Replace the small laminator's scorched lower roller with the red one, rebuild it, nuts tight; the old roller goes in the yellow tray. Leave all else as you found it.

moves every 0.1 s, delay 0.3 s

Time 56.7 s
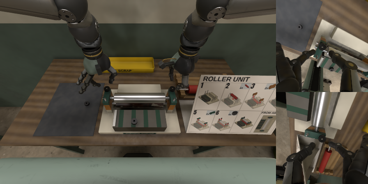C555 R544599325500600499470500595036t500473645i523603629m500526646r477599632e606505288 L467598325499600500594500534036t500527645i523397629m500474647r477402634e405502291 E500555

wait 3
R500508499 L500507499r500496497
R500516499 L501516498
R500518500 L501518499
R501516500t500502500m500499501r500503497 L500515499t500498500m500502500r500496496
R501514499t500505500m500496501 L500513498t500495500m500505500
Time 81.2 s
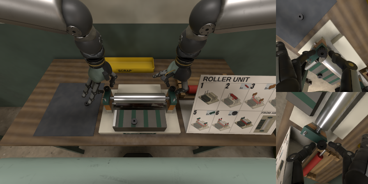C555 R544609325500600500444500583033t500474645i523602630m500524646r477600631e607512293 L468607325500600500581500559033t500526645i523400632m500476646r477402634e406505294 E500555

Rt500513496i500497503m500481493r500497502 Lt500499500m500500501r500495496
Rt500520492i500495504m500471487r500495504 Lt500498500m500502500
R500499498500493500500t500517494i500494505m500477490r500494505 L500500498500493500500t500491497i500501500m500513496r500501500
R500499498500473500500i500494505m500478491r500495503e496495499 L500500498500473500500t500483493i500503503m500525489r500504503
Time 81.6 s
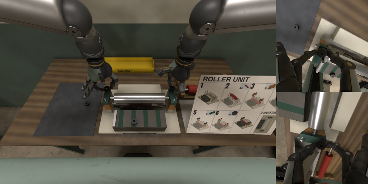C555 R544609325500600500469500595026t500477645i523602629m500520646r477601631e607513293 L468607325500600500594500534026t500523645i523399630m500479646r477401633e406504293 E500555

R500499499500455500500t500514495i500494505m500480492r500497502 L500499499500455500500t500482493i500506505m500526488r500507506
R500499499500448500500t500513496i500493505m500481493r500497502 L500499499500448500500t500484494i500506505m500523490r500506505e499506504
R500499498500447500500t500512496i500493504m500483494r500494504 L500499499501447500500t500485495i500506505m500521492r500504503
R500499498500446501500t500511496i500493504m500484494r500495503e495492498 L500499498501446500500t500486495i500505504m500519492r500504502
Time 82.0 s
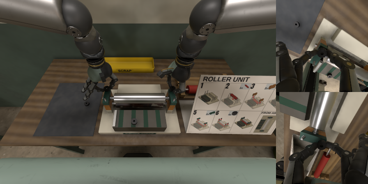C555 R544609325500600500453500588020t500479644i523596634m500517645r477592638e607512293 L467607325500600500586500550021t500521644i523402633m500482646r477402633e406505294 E500555

R500499499500447501500t500510497i500493504m500485495r500497502 L500499498500446500500t500487496m500518493r500503502
R500499498501447500500t500509497i500493504m500487495r500498501 L500499499500447500500t500488496i500502501m500517494r500503502e500506504
R500499498501447500500t500508498i500493504m500487496r500498501 L500499499500447500500t500489496m500515494r500505503
R500499499500446500500t500507498i500493503m500488496r500499501e495493498 L500499498500446500500i500502501m500515495r500504502
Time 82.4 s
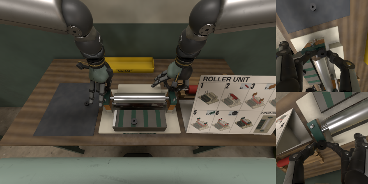C555 R544609325500600499404500528021t500480644i523588640m500518646r477587641e605509292 L468607325500600500525500597021t500520644i523409638m500482646r477409639e404508295 E500555

R500500499500446500500t500505499i500497501m500492498 L500499498500446500500t500493498m500510497r500501500
R500499498500447500500t500501499i500502499m500498499r500501500e495493498 L500499498501447500500t500498499i500499500m500502499r500497498e500505503
R500499498500453500500t500499500i500505498m500501500 L501499498501453500500t500501500m500499500
R500500499500473500500r500501499 L501500498500474500500
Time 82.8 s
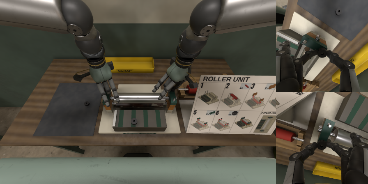C555 R544609325500600500413500450021t500479645i523580644m500518646r477585642e604506291 L468607325500600500447500585021t500521644i523411640m500482646r477414642e403510296 E500555

R500500499500498500500m500501500r500500499 L500500499500498500500m500499500
R500499499500526500500t500499500m500501500e501503502 L500499499500526500500t500501500m500499500r500499500
R500499499500545500500t500496500m500504500r500501499 L500499498500545500500t500503500m500496500
R500499499500553500500t500494500i500508495m500505500r500512492e502507504 L500499498500553500500t500505500e504493498
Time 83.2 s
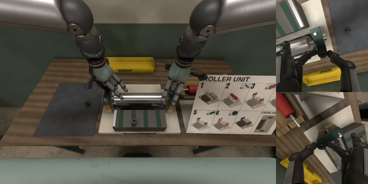C555 R544609325501600500460500409024t500478645i523583643m500520646r477585643e603504290 L468607325500600500407500537024t500523645i523410640m500481646r477412640e403512297 E500555

R500500499500554500500t500495500i500513491r500517489 L500499499499554500500t500504500
R500500499500554499500t500498500i500513491m500503500r500518488 L500499499499553500500t500502500
R500499499500553499500t500499500i500511493r500511492e501506504 L500500499500553500500i500494496m500498500r500495497e505493498
R500499499500553499500i500508494r500505496 L500499500500553500500i500493495r500492494
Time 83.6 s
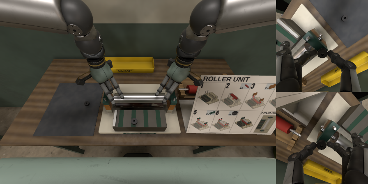C555 R544609325500600500417500444030t500475645i523585642m500523646r477581645e604506291 L468607325500600500441500581030t500525645i523410640m500478646r477410640e403511296 E500555

R500499499500554500500r500505495 L499499499500554500500i500493495r500493495
R500500499500553500500i500503497r500505495e502507503 L500499499500553500500t500501500i500494495m500499500r500495496e504493497
R500499500500553500500t500503500m500498500 L500499499500553500500t500498500i500493494m500501500r500492493
R500499499500554499500t500506500m500495500r500503497 L500499499500554500500t500494500m500505500
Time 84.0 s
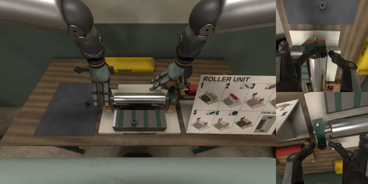C555 R544609325501600500402501521035t500472645i523599632m500525646r477597634e605509292 L468607325500600500517500598034t500527645i523407637m500476646r477408638e405507295 E500555

R500499499500547499500t500509500m500491500e501505503 L499500499500546500500t500491500m500509500
R500499499500526500500t500505500m500496500 L500499499500526500500t500497499m500504499r500498498
R500499499t500505500m500496500 Lt500490497i500501501m500515495r500503503
Rt500502499 Lt500484493i500504504m500525489r500506505
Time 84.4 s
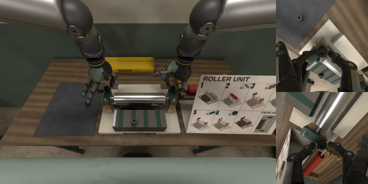C555 R544608325500600499448501586032t500474645i523602629m500524646r477602629e607512293 L468607325500600500583500555032t500526645i523400632m500476646r477400631e406505294 E500555

Rt500510497i500498502m500485495r500499501 Lt500480492i500508506m500529486r500506505
R500499499501493500500t500517493i500496504m500474489r500497503 L500499499500493500500i500508506m500528487r500506505
R500499499501473500500t500521491i500494505m500470485r500494505 L500499499500473500500t500481492i500506505r500506505e500502502
R500499499500455500500t500521491i500494505r500494505 L500499499501455500500i500507504m500528486r500507505
